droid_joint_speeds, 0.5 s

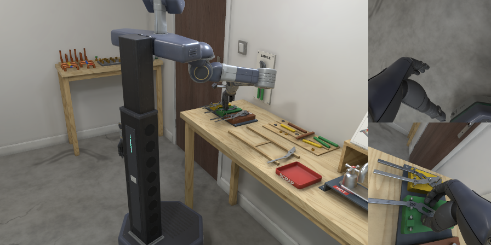R joints 40 81 -110 99 61 -35 24, 479 -52 899, 3 1 -100, 66 75 3, 26, tips 15 27 124, 24 67 125, 7 68 125, -10 42 56, -22 42 50. L joints 90 12 -5 32 2 -35 -7, 107 468 496, -9 -47 -88, -15 -87 48, 96, tips 15 12 123, 21 -106 124, 4 -106 125, -13 -107 122, -28 -104 102. Torso joints 615. Base. Camera -948 -1185 1612, 63 66 -41, 72 -69 0

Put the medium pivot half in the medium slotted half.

[0.29, 0.30, 0.09, 0.23, 0.48, 0.00, -0.36, 0.84, -0.002, 0.008, -0.001, -0.002, -0.001, 0.000, 0.000, -0.002, 0.000, 0.000, -0.002, 0.018, 0.000, -0.004, 0.018, 0.00, -0.01, 0.00, 0.03, 0.00, -0.01, -0.01, 0.00, 0.000, 0.000, 0.000, 0.000, 0.000, 0.000, 0.000, 0.000, 0.000, 0.000, 0.000, 0.000, 0.000, 0.000, 0.000, -0.002, 0.000, 0.000, 0.000]
